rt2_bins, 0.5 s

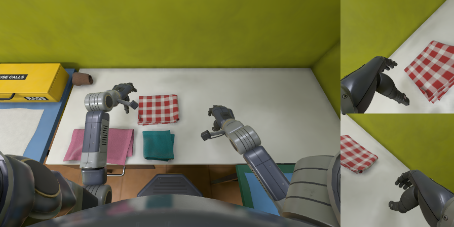R 387 -190 908, 18 2 -98, 98 9 18, 50, tips 15 14 125, 21 79 125, 4 79 125, -13 80 121, -28 82 110. L 497 186 908, 12 -3 -99, -97 20 -12, 96, tips 15 10 124, 21 -104 125, 4 -104 125, -13 -105 122, -27 -100 105. Base. Head 0 62. Camera 96 -2 1530, 47 0 -88, 0 -100 0

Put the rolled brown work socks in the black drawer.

0 128 128 128 128 128 128 121 128 128 128 128 128 128 128 128 128 128 128 128 128 128 128 128 128 128 128 128 128 0 128 128 128 128 128 128 128 128 128 128 128 128 128 128 128 127 187 128 128 128
